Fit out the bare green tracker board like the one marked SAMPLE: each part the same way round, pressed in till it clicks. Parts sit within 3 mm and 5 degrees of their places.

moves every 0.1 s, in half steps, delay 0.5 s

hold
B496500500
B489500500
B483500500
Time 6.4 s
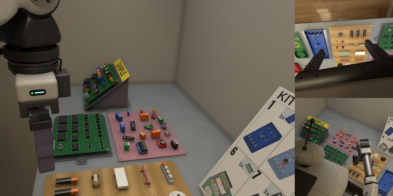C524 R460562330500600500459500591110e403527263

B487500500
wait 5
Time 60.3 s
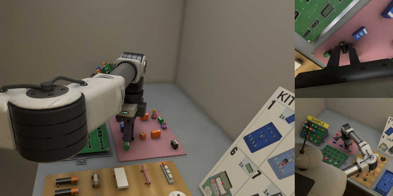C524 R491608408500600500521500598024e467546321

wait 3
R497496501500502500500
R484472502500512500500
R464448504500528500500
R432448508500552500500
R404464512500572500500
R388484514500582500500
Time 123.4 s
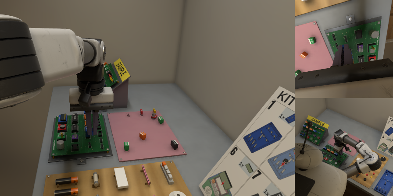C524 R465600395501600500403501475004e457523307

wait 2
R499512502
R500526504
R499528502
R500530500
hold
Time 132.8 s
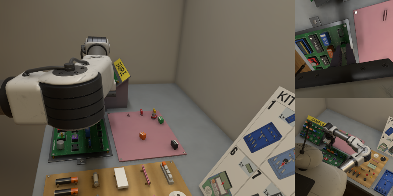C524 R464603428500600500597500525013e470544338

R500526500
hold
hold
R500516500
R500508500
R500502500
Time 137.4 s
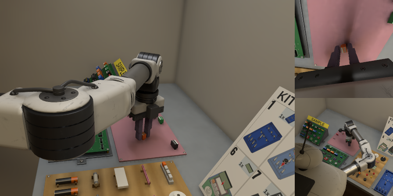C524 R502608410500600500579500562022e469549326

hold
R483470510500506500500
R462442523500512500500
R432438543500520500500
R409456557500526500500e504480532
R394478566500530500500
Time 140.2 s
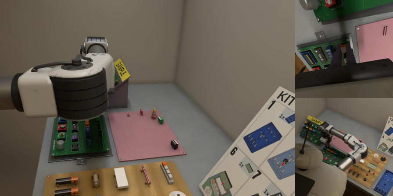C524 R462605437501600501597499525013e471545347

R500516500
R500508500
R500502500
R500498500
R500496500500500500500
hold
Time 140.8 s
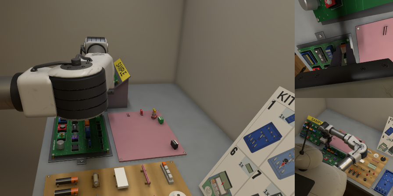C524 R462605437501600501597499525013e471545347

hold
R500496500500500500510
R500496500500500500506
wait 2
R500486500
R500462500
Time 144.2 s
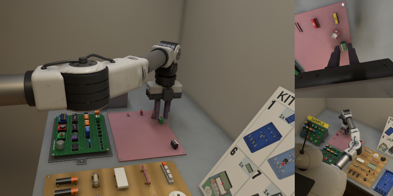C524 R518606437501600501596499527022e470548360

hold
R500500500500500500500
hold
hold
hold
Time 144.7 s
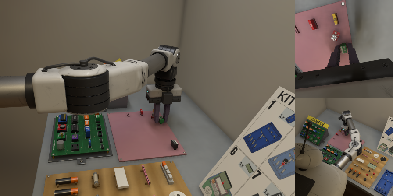C524 R518608437500600501596500527022e470549360

hold
hold
hold
hold
R500470500
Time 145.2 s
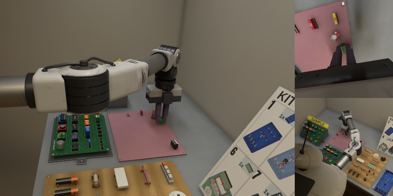C524 R518608437500600501596500527013e470549360

R498442499
R485438494
R464462487
R434480476
R409490468499502502500e505498426
R394494462
R392500463499502502500
R392502463
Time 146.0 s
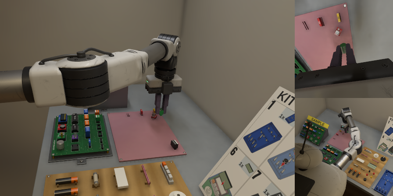C524 R514598436500600501596499527013e470544357

R393502461
R393504461499502502500
R398510464
R422522474
R451532483
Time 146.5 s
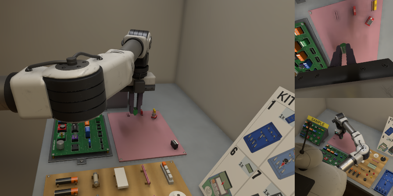C524 R489597428501600500597499526013e470542339

R478530491
R494520493
R500510496
hold
R500500500
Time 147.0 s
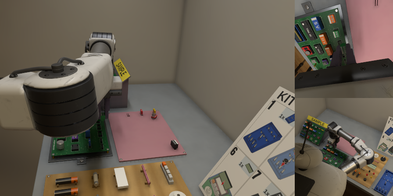C524 R467601420500600500597500525013e469543330

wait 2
R501512498
R503526499
R500528500
R500524500
R500524500
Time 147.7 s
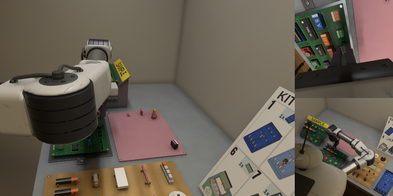C524 R467603419500600500597500525013e469544329

hold
hold
R500516500
R500508500
R500502500
R500498500
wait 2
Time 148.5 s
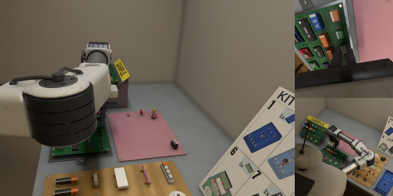C524 R467605419500600500597500525013e469545329

R500496500500500500510
R500496500500500500506
hold
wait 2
R500502500
R500488500
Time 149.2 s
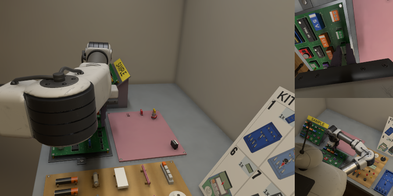C524 R467605419500600500597500525013e469545329

R500462500
R507452499500510500500
R518468494500526500500
R535488489500552500503
R556496485500582500500
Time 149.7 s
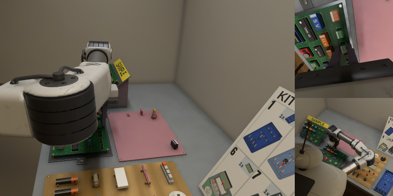C524 R467605419500600500597500525019e469544329

R571498480500604500500e495492485
R577498478500610500500e495494485
R577500478500610500500e497496488
R576502480500610500500
R574502479499612497500
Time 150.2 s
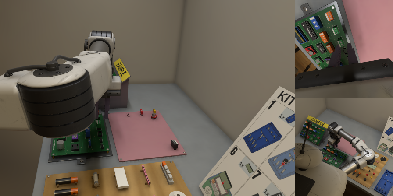C524 R472597418500600500600500500021e468539327

R575500477499612497500
R575500477500612500500
R577500478500610500500
R576500480500610500500
R576500480499610497500
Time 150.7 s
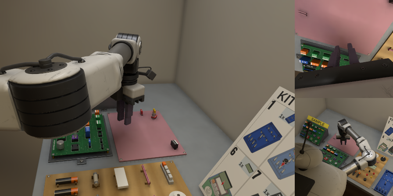C524 R491597412500600501556501417022e467538324

R574504479499612497500
R574508479500612500500
R564516481500594500500
R545530486500564500500
R523530492501536498500
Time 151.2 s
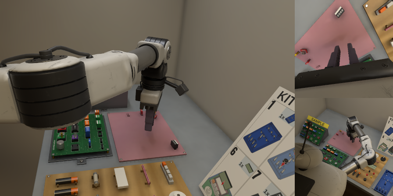C524 R510597406500600501462501408022e467536326

R508518497
hold
R499500502498500499500
hold
hold
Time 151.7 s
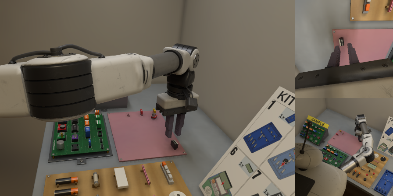C524 R525601401500600500408500461022e469538331

hold
R500510500
R500520500
R500526500
R500524500
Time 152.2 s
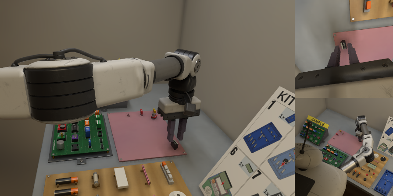C524 R526602401501600500406501465022e469538331

R500518500502500501500
R500510500
hold
hold
R500500500500500500478
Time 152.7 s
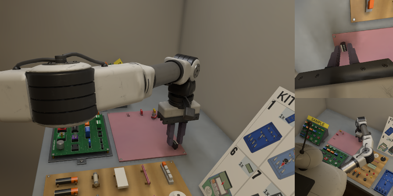C524 R526607401501600500406501465022e469540331

hold
hold
hold
hold
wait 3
R490470502500482500500
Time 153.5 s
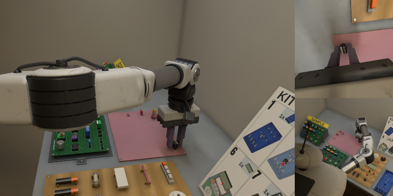C524 R526608401501600501406501465014e469541331

R477444503500462500500
R455438505500432500500e492476477
R439456507500406500500
R430478507500392500500
R428492506498388499500
R427500508499388502500
R429500509499388502500
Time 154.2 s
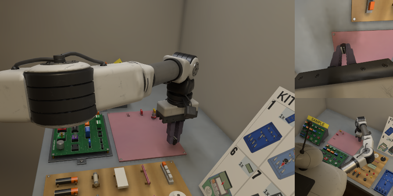C524 R523601402501600501414501449013e468537328

R429500509499390502500
R428500506500390500500
R428500506500390500500
R430500507500388500500
R430500507499388502500e500516494
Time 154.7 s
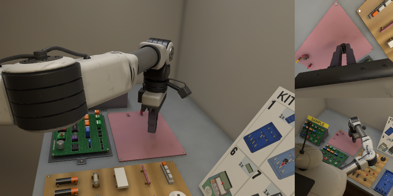C524 R505597404501600500493500400013e466536321

R429500509499388502500e502518496
R427506508499390502500e503518499
R432510508500394500500e503516503
R448522506500420500500
R468530504499450502500
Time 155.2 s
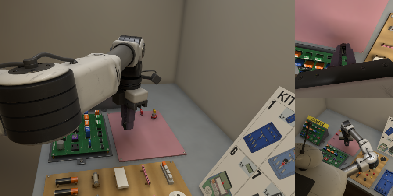C524 R487597406501600500579499439013e465538318

R485530505499476502500
R493520506
R498510506
hold
hold
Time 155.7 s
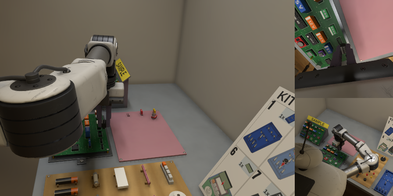C524 R471600408501600500598499518013e466543318

hold
hold
R501512498
R500524496
R499528497
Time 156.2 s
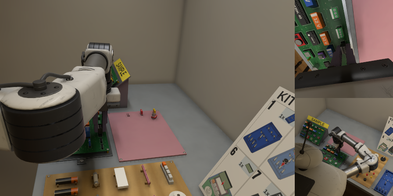C524 R469604409500600500597500525013e467544319

R500524500
R500526500
hold
hold
R501516498
R501508498
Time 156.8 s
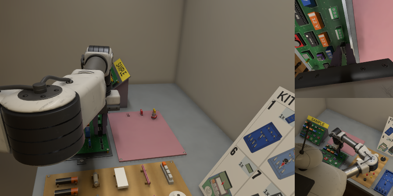C524 R469605409501600500597499525013e467545319

R501502498
R500498500
hold
R500496500
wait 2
R501496498500500500510
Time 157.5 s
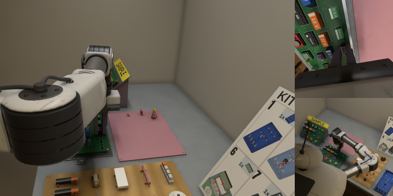C524 R469605409500600500597500525013e467545319

R501496498500500500506
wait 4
R499488502
R500460500
R508450508
R521468522
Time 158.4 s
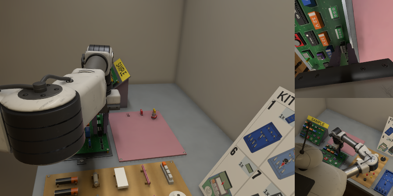C524 R469605409501600500597499525019e467544318

R542488546500500500495
R567498572
R584500590
R588500596
R590500596
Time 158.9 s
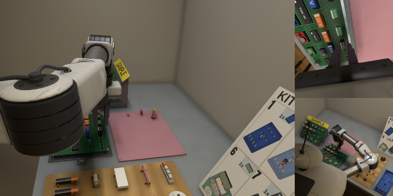C524 R471597411500600500597500525019e467541320

R590502595
R590504595
R590508596
R576518582
R554532557
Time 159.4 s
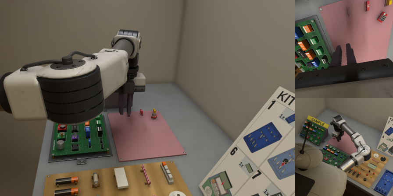C524 R491597432500600500597500525014e471541344

R531530530
R512518512
hold
hold
hold
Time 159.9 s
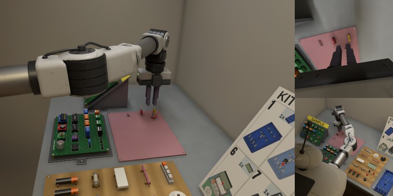C524 R511600453500600500597500525014e467545374

hold
R500510500500502500500
R500518500500504500500
R500526500
R500524500
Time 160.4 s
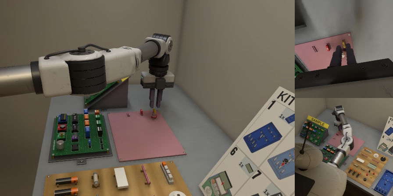C524 R513602454500600501597499525014e466546376

R500518500
R500508500
hold
R500500500500500500486
hold
hold
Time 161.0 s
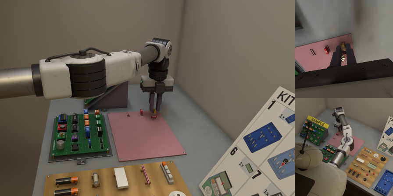C524 R513607454500600500597499523014e466549376

hold
R500500500
hold
hold
hold
